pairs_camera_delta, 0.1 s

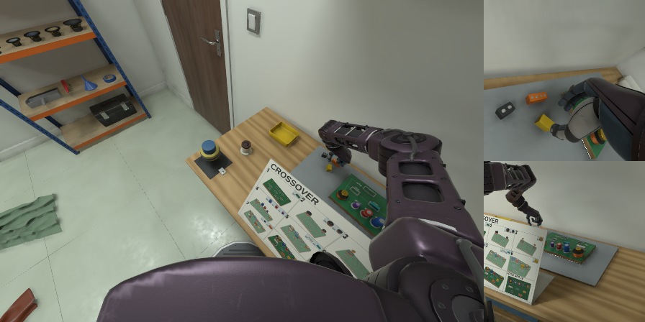R 414 0 720, 0 53 85, 96 24 -16, 30, tips 12 18 104, 20 61 105, 5 60 105, -8 34 55, -18 33 50. Base. Camera 693, 0 -54 -84

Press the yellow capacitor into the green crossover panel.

position x=+1 y=+1 z=+1 rotation rx=-0.1 ry=+0.2 rz=+0.1 grip=-1 thumb thumb_x=+0 thumb_y=+0 thumb_z=+0 index index_x=+0 index_y=+0 index_z=+0 ring ring_x=+0 ring_y=+0 ring_z=+0 little little_x=+0 little_y=+0 little_z=-1
